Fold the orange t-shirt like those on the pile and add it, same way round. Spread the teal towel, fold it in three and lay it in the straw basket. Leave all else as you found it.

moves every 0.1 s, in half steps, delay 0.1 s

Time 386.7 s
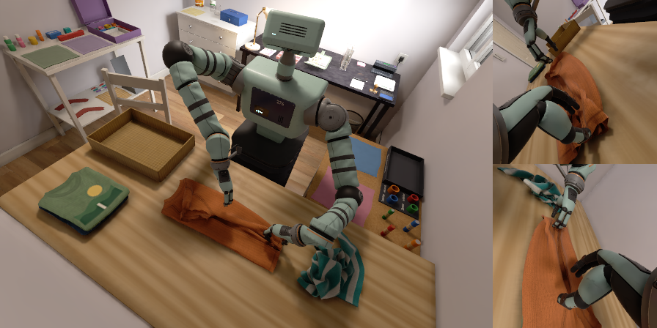C548 R504673366500600500530500405042t513512604i518567605m503567605e457584432 L550687333500600500591500459038t513486604i518436605m503435605e617667371

R496498534500492500500t500500501 L498518504e487516510
R498498524t500499500 L498512504
R500498513500498500500
hold
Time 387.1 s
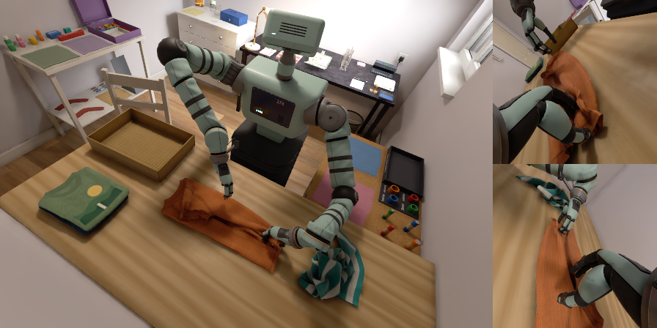C548 R503673373500600500536500407040t513513605i518566605m503566605e452584435 L550692334500600500591500459037t513486604i518436605m503436605e615670373

R500498503
Lt500499500
Lt500498500i500502500m500502500
Lt500494499i500504499
L497498502t501486498i500509499m500505499
Lt502481496i500512497m500506498
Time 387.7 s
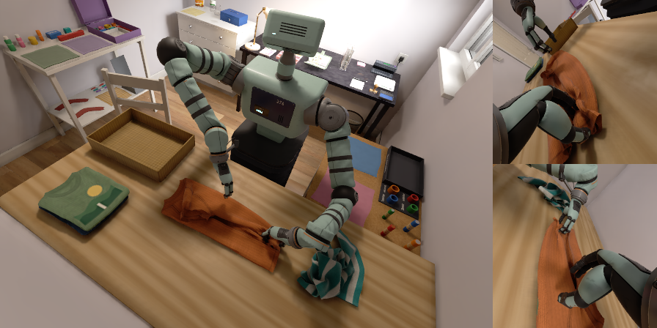C548 R503673373500600500536500407040t513513605i518566605m503566605e452584435 L550692334500600500591500459035t513484604i518437605m503437605e615670373

L500498503t501486497i500510498
Lt500494499i500505499m500504500
Lt499502501i500501501
Lt500504502i500499501
